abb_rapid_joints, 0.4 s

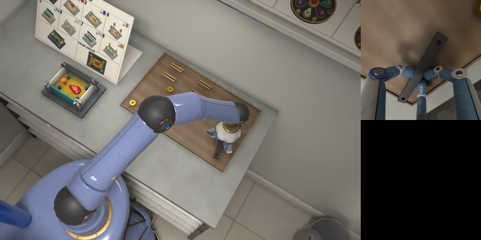R joints 13 53 -22 81 23 50 37, 555 -244 867, 1 0 -100, 21 -98 1, 20, tips 0 -23 132, 13 9 130, -12 9 131. Torso joints 563. Base. Camera 38 -266 2079, 38 15 -91, 53 -85 7
MoveAbsJ [12.6,53.0,-21.7,80.8,22.6,50.0,37.2], vmax, fine, tool0;
g_MoveTo 19.7;
Set_thumb [0.0,-22.7,132.4];
Set_index [12.7,9.2,130.3];
Set_middle [-11.8,9.3,130.9];
Set_torso [562.7];
Set_base [0.0,0.0,0.0];

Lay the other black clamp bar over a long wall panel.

MoveAbsJ [11.3,49.3,-22.2,82.7,21.3,51.7,36.9], vmax, fine, tool0;
g_MoveTo 5.0;
Set_thumb [0.0,-16.7,129.3];
Set_index [12.0,5.2,129.4];
Set_middle [-9.0,3.4,129.0];
Set_base [-0.1,-0.1,0.0];
